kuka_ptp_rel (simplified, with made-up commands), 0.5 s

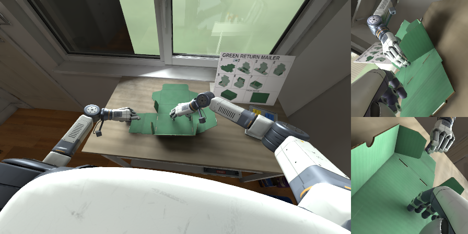R joints 55 20 -78 80 85 -51 -54, 505 47 756, 10 6 -99, -16 99 4, 89, tips 14 -11 123, 20 89 126, 4 96 125, -13 92 121, -27 89 109. L joints -5 43 1 88 108 -68 -107, 451 320 754, 39 -34 -85, -9 91 -41, 31, tips 16 -14 108, 16 -76 108, 6 -43 74, -10 -40 66, -21 -39 60. Torso joints 678. Base. Head 10 57. Camera 113 12 1376, 54 9 -84, 17 -99 0

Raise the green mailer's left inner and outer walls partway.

R: PTP_REL {A1 -0.02, A2 -0.05, A3 -0.03, A4 -0.01, A5 -0.08, A6 0.02, A7 0.06}
R: GRIP(87.5)
R: SET_middle({middle_x 0.0, middle_y 3.2, middle_z 0.0})
R: SET_ring({ring_x 0.0, ring_y 8.2, ring_z 0.0})
R: SET_little({little_x -0.1, little_y 6.5, little_z -2.5})
L: PTP_REL {A1 -3.87, A2 -4.67, A3 6.56, A4 -1.01, A5 11.57, A6 5.52, A7 13.42}
L: GRIP(23.2)
L: SET_thumb({thumb_x -0.7, thumb_y -2.7, thumb_z -0.9})
SET_base({forward 0.0, left -0.1, turn_left -0.04})
